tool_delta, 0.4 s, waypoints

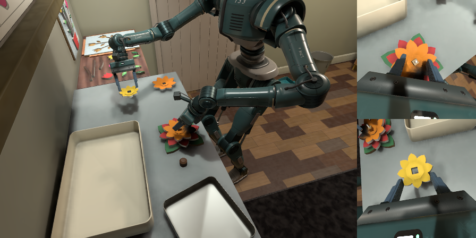R -267 585 870, 17 82 -55, -96 1 -29, 70. L -26 623 651, -50 82 28, 48 -1 88, 53. Base. Camera 702, -3 68 73, 100 5 0

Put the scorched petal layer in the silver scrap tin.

R500500500500500500498 L489499522501500499500 B500500500
